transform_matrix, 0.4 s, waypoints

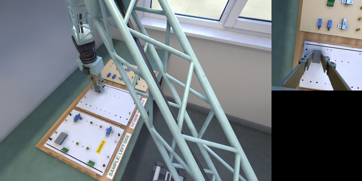R 503 701 62, 0 0 -100, 0 -100 0, 40. Camera 51 239 750, 59 24 -78, 38 -93 0
matrix: 1.000 0.000 -0.001 0.503 0.000 -1.000 0.002 0.701 -0.001 -0.002 -1.000 0.062; gripper: 0.040

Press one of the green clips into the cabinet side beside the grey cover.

matrix: 1.000 0.000 -0.001 0.503 0.000 -1.000 0.001 0.701 -0.001 -0.001 -1.000 0.068; gripper: 0.046
